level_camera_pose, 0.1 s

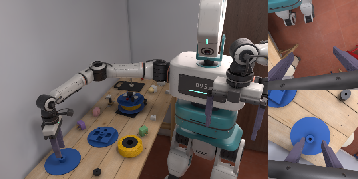R -392 713 782, 0 100 0, 6 0 -100, 53. L 280 469 577, 0 100 0, 84 0 -55, 128. Base. Camera 794, -3 47 88, 100 7 0
R402678445500600500506500400053 L570617394500600500584500445128 B500500500

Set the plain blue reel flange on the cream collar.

R402681445499600500506500400053
